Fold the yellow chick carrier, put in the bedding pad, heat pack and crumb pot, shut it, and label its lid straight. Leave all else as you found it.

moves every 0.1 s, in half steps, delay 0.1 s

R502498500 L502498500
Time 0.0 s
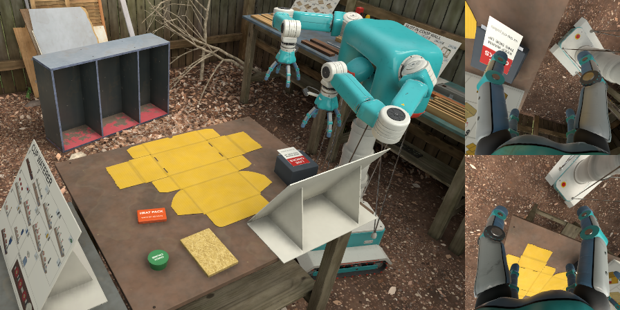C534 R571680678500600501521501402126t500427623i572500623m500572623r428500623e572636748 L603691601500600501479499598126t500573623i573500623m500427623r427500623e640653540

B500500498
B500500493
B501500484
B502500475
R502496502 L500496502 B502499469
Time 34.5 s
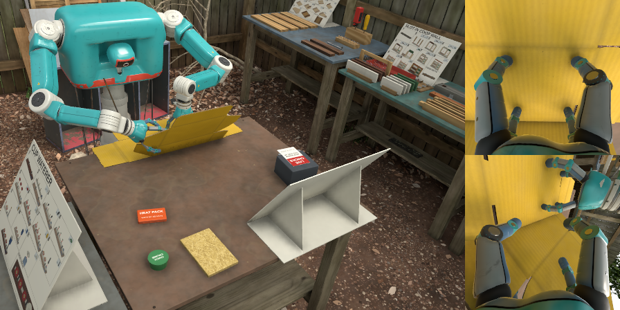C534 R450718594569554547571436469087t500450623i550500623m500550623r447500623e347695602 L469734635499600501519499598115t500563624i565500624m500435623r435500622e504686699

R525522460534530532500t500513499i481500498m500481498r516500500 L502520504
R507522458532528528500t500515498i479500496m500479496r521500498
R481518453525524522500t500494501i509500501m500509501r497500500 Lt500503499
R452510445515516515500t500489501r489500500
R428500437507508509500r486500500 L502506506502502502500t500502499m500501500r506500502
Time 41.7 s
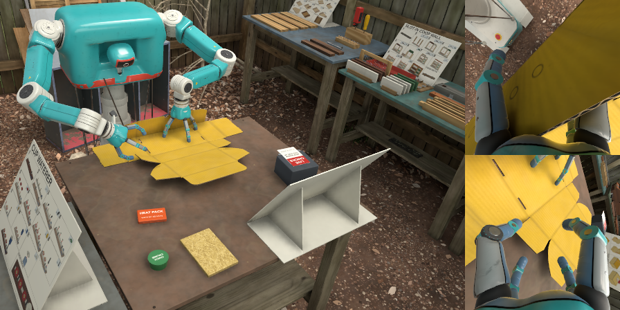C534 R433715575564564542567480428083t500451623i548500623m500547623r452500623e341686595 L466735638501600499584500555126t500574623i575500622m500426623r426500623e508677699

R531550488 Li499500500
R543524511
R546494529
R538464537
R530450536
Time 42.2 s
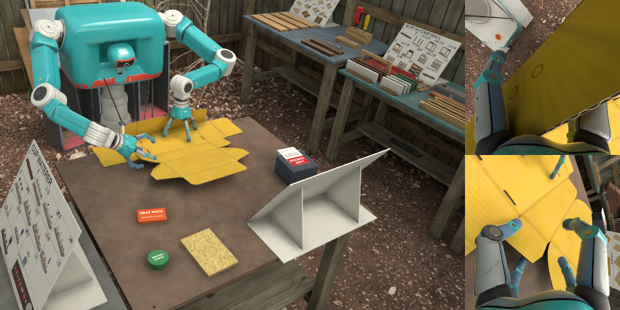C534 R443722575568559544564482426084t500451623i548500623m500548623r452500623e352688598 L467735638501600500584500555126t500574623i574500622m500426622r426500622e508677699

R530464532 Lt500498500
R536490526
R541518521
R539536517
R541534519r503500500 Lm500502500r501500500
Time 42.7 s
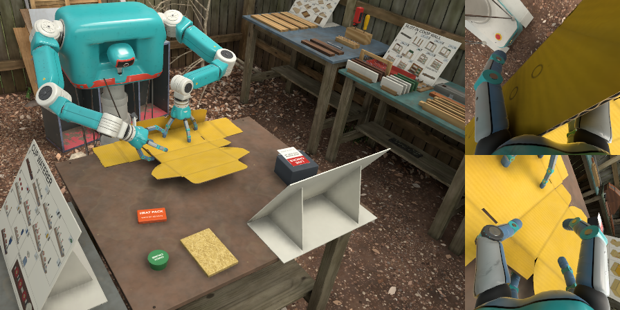C534 R451718582568559544564482425084t500451623i548500623m500548623r449500623e356687600 L467735638500600500583500555126t500574622i574500622m500426622r425500622e508677699

R543524521r504500500 Li501500500
R529512516r506500501 L500514504t500498501
hold
Rr505500501 Li500500501r501500501
Rr504500500 Lm500501501
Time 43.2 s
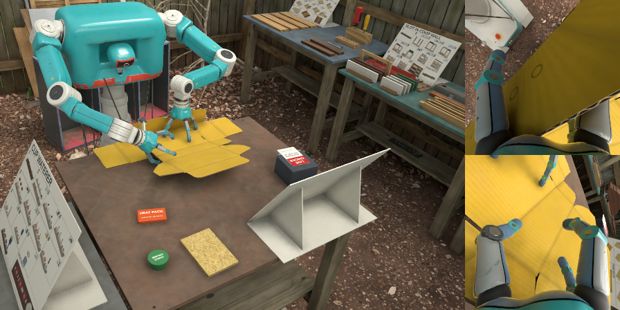C534 R459724585568559544564482425084t500451623i548500623m500548623r451500623e364687604 L467735638501600500583500556126t500574622i575500622m500426622r425500622e507677699

Rr504500500
R500496504498498500500t500496500i505500500m500505500r499500500 Li498500500
R493486516487486491500t500493500i507500500m500508500r495500500 Lt500497502
R486476527473476482500t500496500i504500500m500504500r497500500e465514488
R482474533467470478500t500491500i510500500m500510500r490500500e457514487 Lr502500501
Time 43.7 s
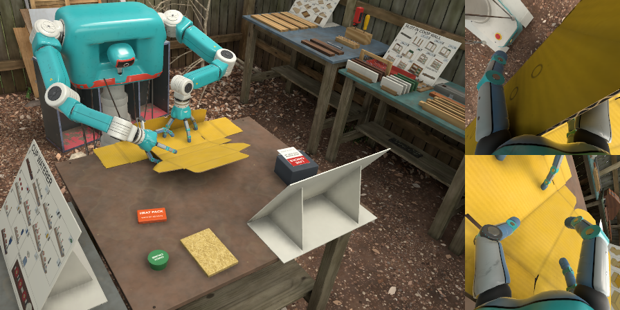C534 R458723587568559544567477429091t500448623i552500623m500552623r448500623e362688603 L467735638500600500583500556126t500574622i573500623m500426622r425500622e507677699

R482474535467468478500t500497500i503500500m500503500r496500500
R484474537467470480500t500490500i510500500m500510500r489500500 Li501500500
R484474537469472482500t500495500i503500499m500503499r498500500
R485478539471474484500t500491499i510500499m500510499r494500500
R487482539473476486500t500497500i503500500m500503500r503500502 Lm500502501
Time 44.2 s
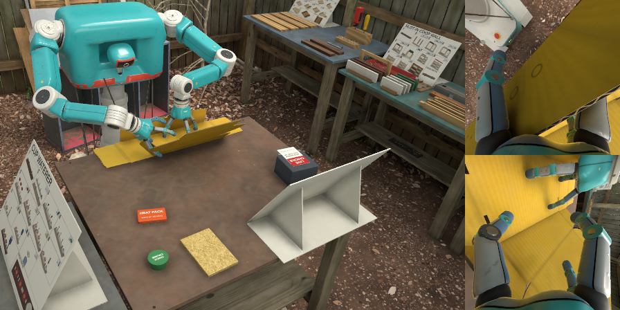C534 R452717596567560545575444464112t500436624i562500623m500562623r428500621e352692601 L467735638501600499583500556126t500574623i574500623m500426622r425500622e508677699

R487486541475478490500t500492500i510500500m500510500r498500502 Lr503500501
R489490543476478492500t500496500i505500500m500505500r506500504 L498516506504502502500
R485494543476476492500t500489496i511500496m500511496r502500502 Li500500499
R481500543474474492500t500496498i504500498m500504498r512500507 L498518504t500498500r504500502
R477504543474472494500t500489494i511500494m500511494r507500504
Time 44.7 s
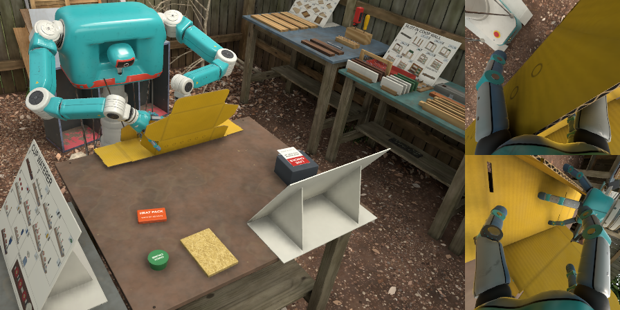C534 R447716605563565543574433493126t500425622i574500622m500574622r410500613e346693600 L467734638501600497583501556126t500574623i574500622m500426622r425500622e508677700

R477506539474470496500t500484489i517500489m500517489r500500499
R486504529480476497500t500477484i525500483m500525483r491500492
R493500518486482495500t500480483i523500481m500523481r488500487 Lr505500502
R493500510484480495500r489500488
R492502505480476495500t500494494r494500490
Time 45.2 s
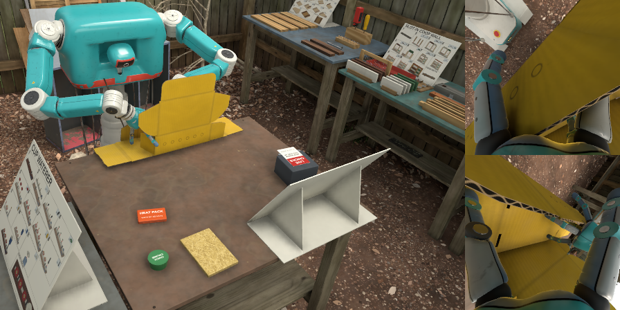C534 R441718611557570542571432518126t500399604i602500602m500602603r396500600e341694599 L467734638501600497583501556126t500574622i574500622m500426622r425500622e508677700

R490504503474472492500r496500493 Li500500501m500502501
R488504503473472490500t500496495r496500493
R496506502480480493500r496500493 Lt500498501i500500501
R506510500i503500497r496500493
R510512499496492498500r496500493 Lt500497501
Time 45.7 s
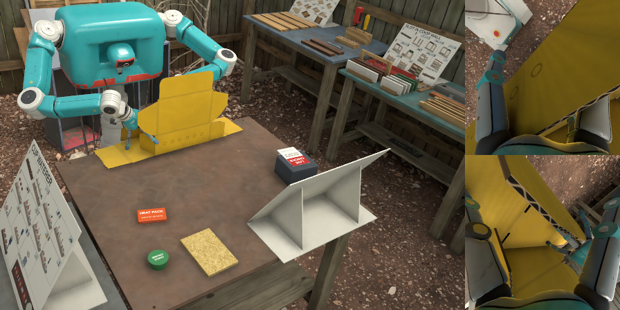C534 R438721610554574539563433540126t500396600i603500602m500604600r395500599e339693598 L467734638501600497583501556126t500574622i575500623m500426623r426500622e508677700

R510514497t500498497r496500493 Lt500496502r505500502
R510514499r496500493
Rr496500493
Rt500497496r496500493 Lt500495502r504500502
Rr496500493
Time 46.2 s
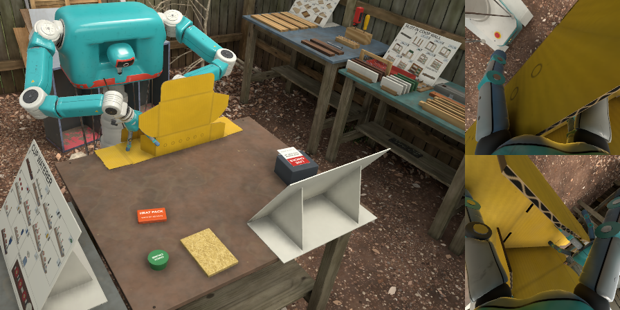C534 R439722609553576538565435540126t500396601i604500600m500604600r395500599e341693598 L467735638500600499583500556126t500574622i574500623m500426623r427500623e508677699

Rr496500493 Li499500500
R504510502t500497495 Lt500495502
R504512502t500496495 L496512506i500500499
Rr496500492 L500496504502498500500t500495502r503500501
Rr496500492 L504474500500492498500m500501501
Rr496500492 L504450498492492493500t500498501r501500500
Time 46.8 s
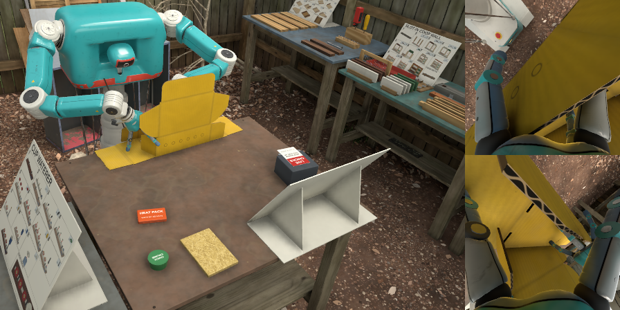C534 R439722609553576538564435541126t500396600i604500600m500604600r395500599e341693598 L467733638500600499582500558126t500570624i573500622m500427623r429500624e508677699

Rt500496495r496500492 L502434500489496491500t500503499m500499500r498500499
Rr496500492 L502426504487500491500t500505498m500499499r497500499
Rr496500492 L508422507488500493500t500505498i501500500m500498499r496500499
Rt500496494r496500492 L523422516492500501500r497500499
Ri502500498r496500492 L542428525495502514500t500503498i502500499m500497498r497500498
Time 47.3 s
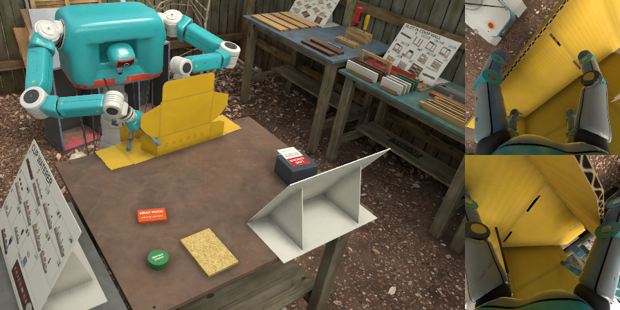C534 R439722609552576539563435542126t500396600i604500600m500604600r395500599e341692598 L469715639507599488580501560126t500574623i575500622m500426623r426500623e511669700

Rt500496494r496500492 L568452537492502528500t500503498i502500499r497500498
Ri503500497r496500492 L587478546489502539500
Ri503500496r496500492 L595494548489504541500t500506496i506500496m500494496r494500496
Rr496500492 L591504542488504535500t500502499i503500499m500497499r498500499e522500616
Ri504500495r496500492 L582518535488502527500t500509493i510500493m500490493r491500493
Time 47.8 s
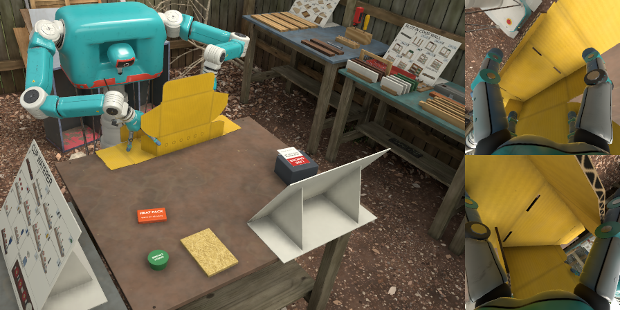C534 R440722609553576539563435542126t500395599i604500600m500604600r395500599e341693598 L489706650477595480577530556126t500579619i579500620m500421620r421500620e522665726

Ri503500495r496500491 L572532531489500519500t500502499i502500499m500498499r497500498
Rr496500491 L557556522491500513500t500509494i509500494m500491494r488500492
Rr496500492 L543572513493500510500t500514490i516500489m500484489r482500488
Rt500496494r496500491 L524552506496500506500t500516488i517500487m500483487r483500487
Ri503500495r496500491 Lt500511491
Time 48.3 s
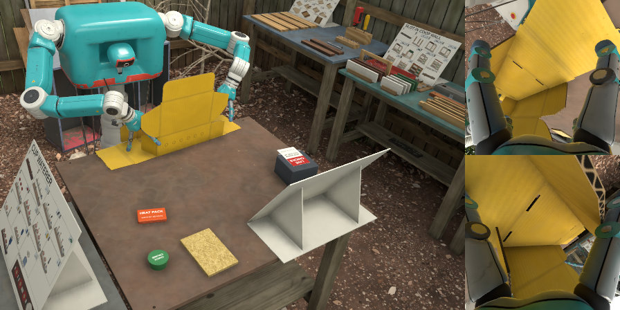C534 R440722609552576539563435542126t500395599i605500599m500604600r395500599e341693598 L504720656463589472571546553126t500594610i594500610m500406610r405500609e523670743

Rr496500491
Rr496500491
Rr496500491 L498502500t500498501i499500501m500501501
Rr496500491 L487518507500496500500r497500497
Rr496500491 L477534515502492500500t500494504i497500503m500503503r501500501
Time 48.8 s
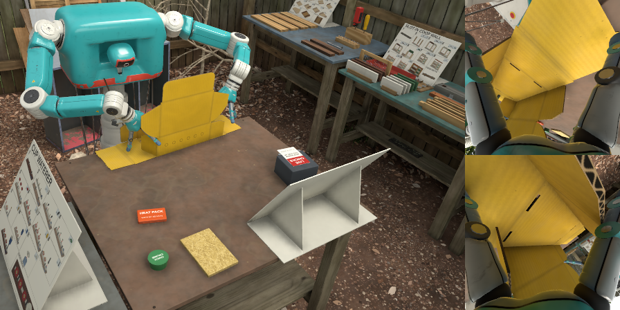C534 R440722609552576539563435542126t500395599i605500599m500604600r395500599e341693598 L504721656463588472571547552126t500600604i601500604m500399604r402500607e522671744

Rr496500491 L475528508502492500500i497500502m500503502r499500498
Rr496500491 L478512495t500496503i493500505m500507505r504500502
Rr496500491 L481504489t500497503i496500503m500503503r505500503
Rr496500491 L485500489t500493505i495500503m500505503r502500501
Rr496500491 L489496491t500493505i495500503r500500498
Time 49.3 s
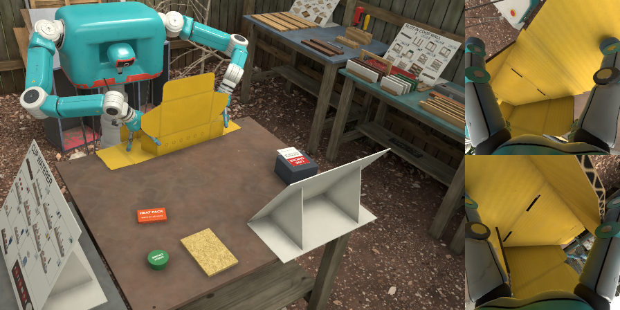C534 R440722609552576539563435542126t500395599i605500599m500604600r395500599e341693598 L498726656464588471569547556126t500594609i594500609m500405609r407500611e521674744

Ri504500494r496500491 L489496491t500495504i491500506m500508505
Rr496500491 L489496491t500496503i501500499m500504502r503500500
Rr496500491 L490494493t500496503i503500498m500507505r492500493
Rr496500491 L490494493t500495504
Rr496500491 Lt500492506m500509506
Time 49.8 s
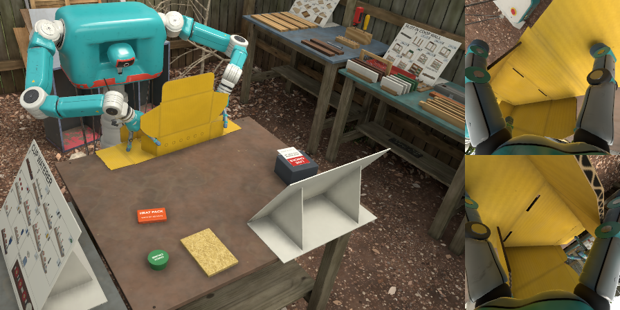C534 R439722609553576539563435542126t500395599i605500599m500604600r395500599e341693598 L497726655464589471568546557126t500586615i591500611m500413614r407500610e521674743

Rr496500491 L492496493t500496502i493500505m500507504r508500506
Rr496500491 L491496491t500497501i491500506m500507503r511500508
Rt500495493r496500491 L489498491t500496502i489500507m500507503r513500509
Rr496500492 L487498491t500496502i491500505m500506503r511500507
Rr496500492 L485500491t500494503i492500504m500506503r511500507
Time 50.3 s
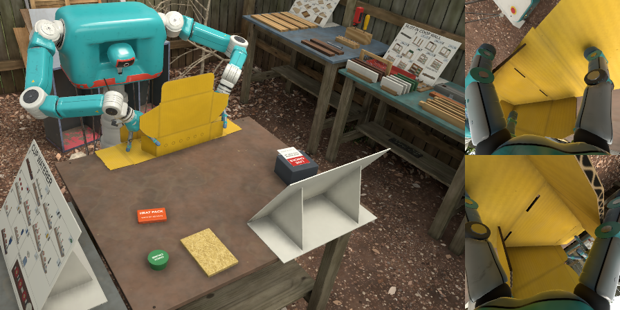C534 R439722609553576538563435541126t500395599i605500599m500604600r395500599e340693598 L496726654464589470567546558126t500579619i584500616m500425621r410500612e521675742

R502512502r496500492 L491502491t500491504i490500505m500509504r512500507
Rr496500492 L492504493i491500505r510500506
Rr496500492 L490504493
Rr496500492 L488506493t500495503i494500504m500505502r507500504
Rr496500492 L488506493498500502500t500494503i495500503r506500503
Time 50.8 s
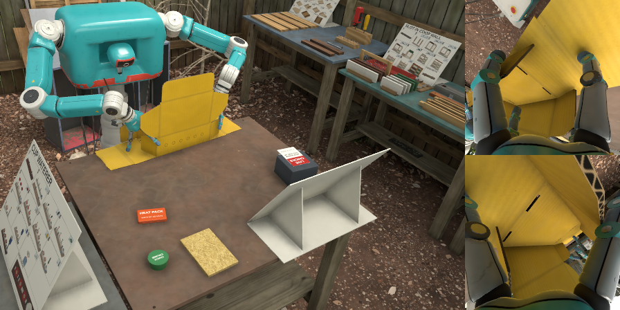C534 R439722609553576539563435542126t500395599i605500599m500604600r395500599e341693598 L494726652465589471569546556125t500572623i574500621m500434625r421500619e521675740

Ri504500493r496500492 L488508493498500504500t500493503i494500503m500504502r506500503
Rt500496494r496500492 L487510491498500506500t500491503i494500502m500504501r506500503
Rr496500492 L485510489t500489502i493500502m500505500r507500503
Rr496500492 L485512489495500508500
Rr496500492 L485512489
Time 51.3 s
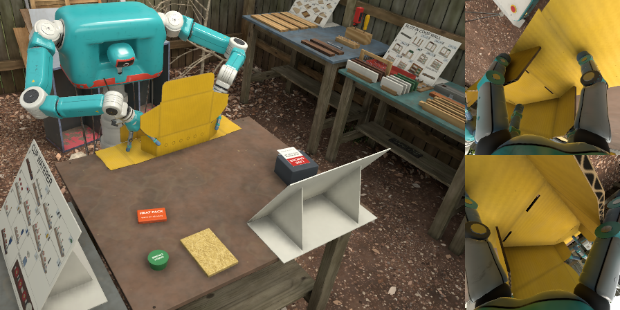C534 R439722609553576539563435542126t500395599i605500599m500604600r395500599e341693598 L492726651465589471569546556116t500570624i568500624m500441627r429500623e521676738

Rr496500492 L485512491495502508500t500493501m500501499r503500501
Ri504500493r496500492 Lt500492502i496500502r503500501
Ri504500493r496500492 L488512493495500508500
Rr496500492
Ri505500492r496500492
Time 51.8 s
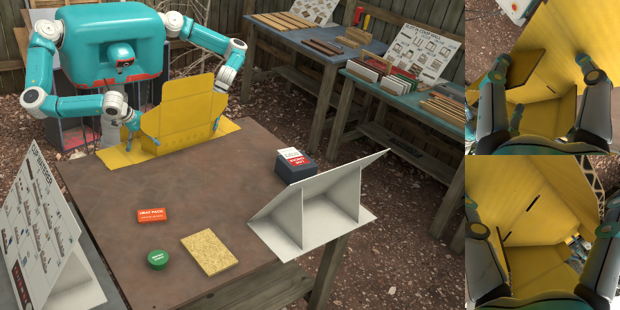C534 R439722609553576539563435542126t500395599i605500599m500604600r395500599e341693598 L491726650464588470568547556113t500569623i567500625m500443626r431500623e521677737

Ri505500492r496500492
Ri505500492r496500492
Ri505500492r496500492 L492508495
Ri505500492r496500492 L496504496496502506500
Ri505500492r496500492 L498498496498502504500
Ri505500492r496500492 L502496496
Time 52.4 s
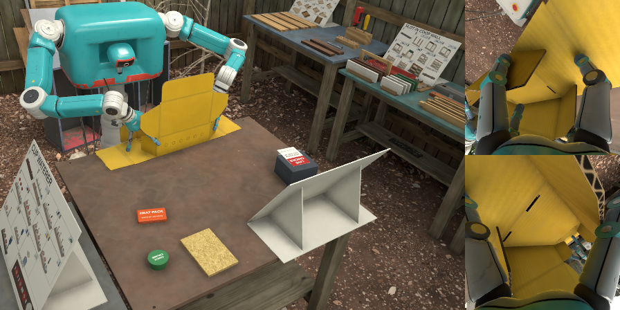C534 R439722609553576539563435542126t500395599i605500599m500604600r395500599e341693598 L491726650463588471569547556111t500567624i567500625m500443626r431500623e521677737

Ri505500492r496500492 L508494503500500500500t500492501i492500502m500504500r507500503
Ri505500492r496500492 L513494509502500496500t500493500i490500502m500506500r509500504
Ri505500492r496500493 Lt500494500i488500502m500508500r510500504
Ri505500492r496500493 L504502500t500494500i487500502m500508500r511500503
Ri505500492r496500493 L498504498t500494499i486500501m500508499r512500502
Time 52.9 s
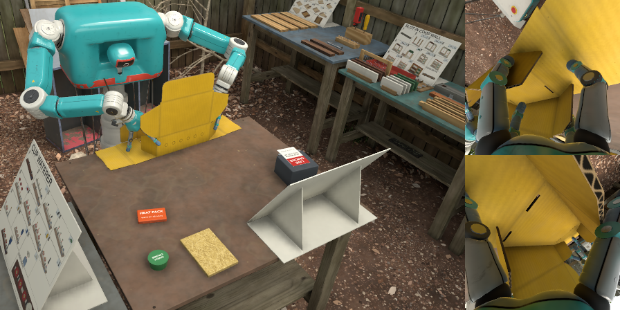C534 R439722609553576539563435542126t500395599i605500599m500604600r395500599e341693598 L493726651465589472569545556093t500555625i562500626m500449626r436500626e521676738

Ri505500492r496500493 L496504498t500494499i485500500m500508499r514500501
Rr496500492 L492502495498500502500t500493499i484500499m500509498r516500500
Ri505500491r496500492 L492502493498500504500t500491499i483500498m500511498r518500499
Ri505500491r496500492 L491502491498500504500t500489498i482500497m500512497r519500498
Ri505500491r496500492 L491502491t500488497i481500496m500513496r519500496
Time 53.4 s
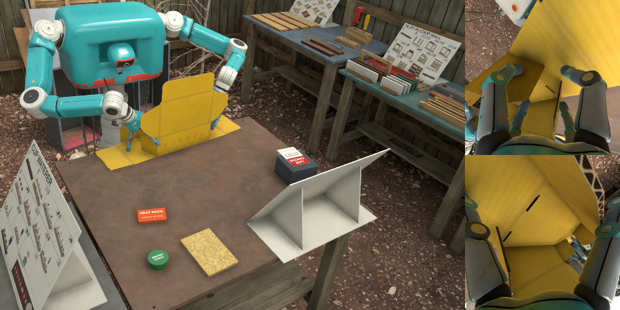C534 R439722609553576539563435542126t500395599i605500599m500604600r395500599e341693598 L491727649463588470569547555067t500543624i546500625m500463623r450500626e520677737

Ri505500491r496500492 L494502496498500502500t500482496i477500493m500519494r524500493
Ri505500491r496500492 Lt500511501i511500500m500483502r493500498
Rt500496495i505500491r496500493 L498498500i521500501r485500499
Ri505500491r497500493 Li526500501r480500500
Ri505500491r497500493 Li517500499m500490500r486500499
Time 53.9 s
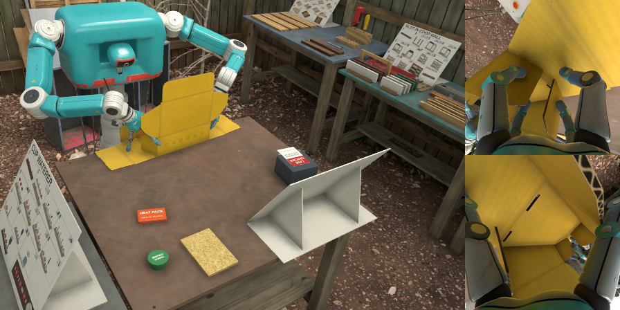C534 R439722609552576539563435542126t500395599i605500599m500604600r395500599e341692598 L490727649462587469568549555074t500545623i546500623m500458624r454500623e520678737

Ri505500491r497500493
Ri505500491r497500493 Li504500499
Ri505500491r497500493 Li500500499r499500500
Ri505500491r497500493 Li497500500r502500501
Ri505500491r497500493 Li495500501r504500501
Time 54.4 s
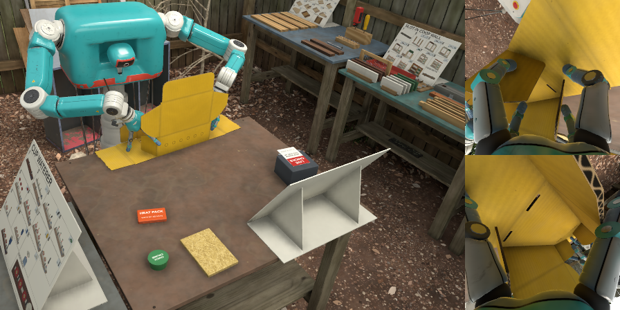C534 R439722609552576539563435542126t500395599i605500599m500604600r395500599e341692598 L490727649462587469568549555083t500548623i558500622m500452623r444500622e520678737

Ri505500491r497500493 L492496493498500504500i494500501r505500501
Ri505500491r497500493 L479494483491500511500i493500501r506500501
Ri505500491r497500493 L470492474489500513500t500499500i492500501m500506500r507500501
Ri505500491r497500493 L466488472491500509500t500492500i485500500m500514499r515500500e495508482
Ri505500490r497500493 L464486472t500493500i488500500m500511499r512500500
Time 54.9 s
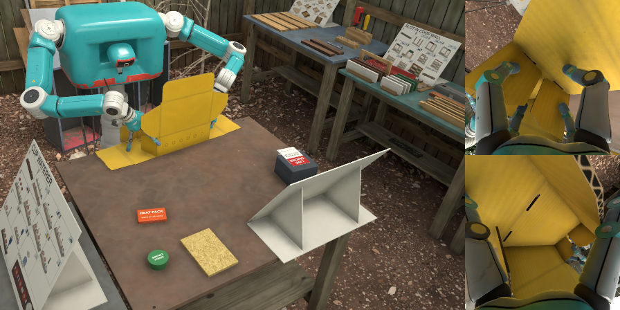C534 R440722609552576539563435542126t500395599i605500599m500604600r395500599e341692598 L486726645457583465564556552080t500548623i551500623m500454623r450500623e519680736

Ri505500490r497500493 L466490474t500499500i496500500m500501500r503500500
Ri505500490r497500493 L471494478500500502500t500511500i511500500m500485500r488500500
Ri505500490r497500493 L473496480t500514500i515500500m500481500r483500500
Ri505500490r497500493 L479496485i515500500r483500499
Ri505500490r497500493 L489498491i512500499m500493500r487500499
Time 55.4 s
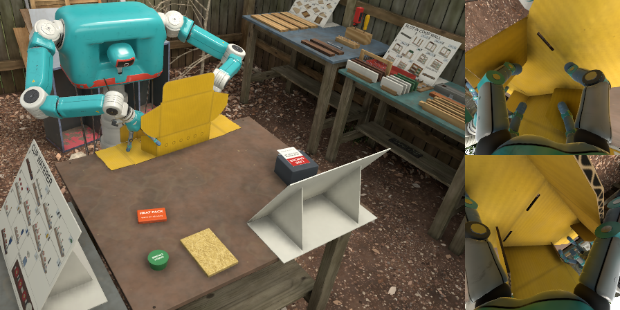C534 R440722609552576539563435542126t500395599i605500599m500604600r395500599e341692598 L479724639455582464563557552093t500554623i551500623m500448623r449500624e518681730

Ri505500490r497500493 Li509500499r490500499
Ri505500490r497500493 Li507500499r493500499
Ri506500490r497500493 L510486507
Ri506500490r497500493 L521462515i504500499
Ri506500489r497500493 L532448524i502500499
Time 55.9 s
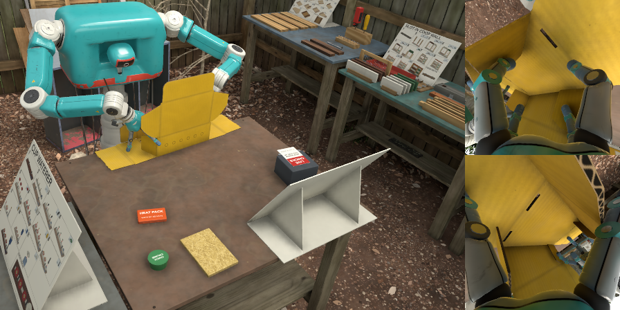C534 R440722609552576539563435542126t500395599i605500599m500604600r395500599e341692598 L479723640455582464564557552100t500556623i560500623m500443623r441500623e518681729

Ri506500489r497500493 L538446531i501500499r498500499
Ri506500489r497500493 L544450537
Ri506500489r497500493 L553456542i499500500r500500499
Ri506500489r497500493 L561464550i497500501r503500500
Ri506500489r497500493 L569468555i496500501r504500501
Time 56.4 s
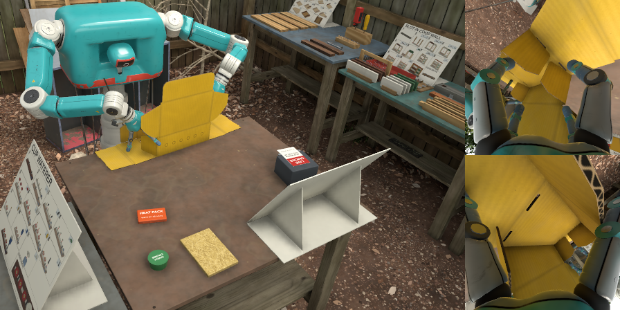C534 R440722609552576539563435542126t500395599i605500599m500604600r395500599e341692598 L491710649455582464563557552100t500556623i560500622m500443623r440500622e522672739

Ri506500489r497500493 L555476544
Ri506500489r497500493 L527486522
Ri506500489r497500493 L506496504
Ri505500489r497500493
Ri505500489r497500493
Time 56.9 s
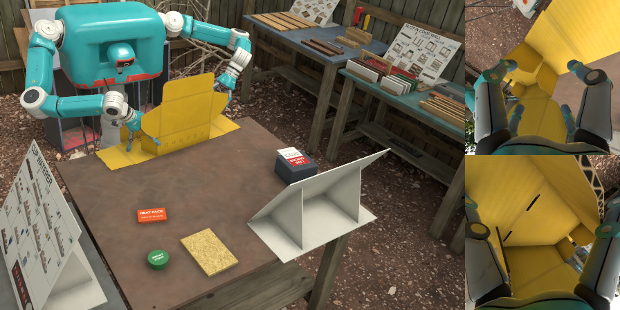C534 R440722609552576539563435542126t500395599i605500599m500604600r395500599e341692598 L500706657455582464563557552100t500556623i557500623m500443623r443500623e523667748

Ri505500489r497500493
Ri505500489r497500493 L500500506500498502500
Ri505500489r497500493 L497514538507482511500e497486544
Ri505500489r497500493 L497528572515464519500t500501500
Ri505500489r497500493 L496534588516456525500t500497500i494500500m500506500r506500500
Ri505500489r497500493 L494534588516456527500t500501500i499500500m500501500r501500500
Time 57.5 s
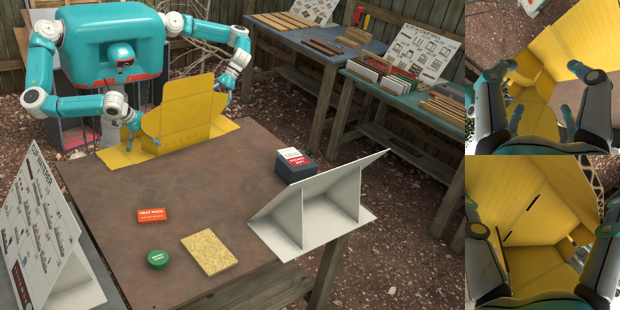C534 R440722609552576539563435542126t500395599i605500599m500604600r395500599e341692598 L500709664454581462551558563100t500557623i557500623m500443623r443500623e522664757

Rt500497495i505500489r497500493 L494534588518456527500t500500499m500499500
Ri505500489r497500493 L496536588518456525500t500501500m500498500
Ri505500490r497500494 L496538588516458525500t500499500e472428558
Ri505500490r497500494 L496542584514460527500
Ri505500490r497500494 L503558572504470526500
